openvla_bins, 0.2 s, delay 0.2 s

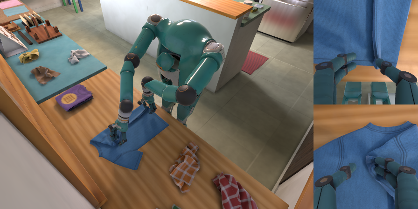R -227 210 1078, -29 86 42, -70 -49 51, 39, tips 0 -29 146, 12 28 147, -12 28 147. L -55 29 1234, -2 65 76, -69 -56 46, 40, tips 0 29 145, 12 -28 146, -12 -28 146. Base. Camera 1761, 0 -67 -74

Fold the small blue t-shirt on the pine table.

125 115 124 132 129 127 81 128 128 128 128 128 128 128 128 128 133 132 112 128 128 128 81 128 128 128 128 128 128 128 128 128 128 128 128
